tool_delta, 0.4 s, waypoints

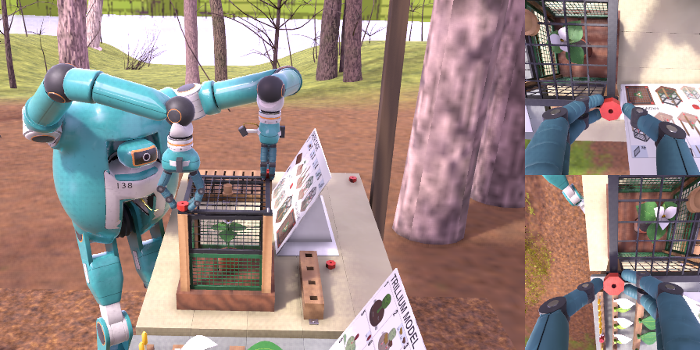R -185 673 1348, -1 100 0, 100 1 4, 26, tips 0 -21 145, 12 20 146, -12 23 146. L 28 675 1559, -1 100 0, 3 0 100, 26, tips 0 22 145, 12 -20 146, -12 -22 147. Base. Camera 974, 1 40 92, 100 -2 0

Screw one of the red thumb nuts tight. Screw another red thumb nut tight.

R499500500500500437511t500494500i500506500m500504500 L501500500500499434511t500505500i500493500m500494500 B500500500
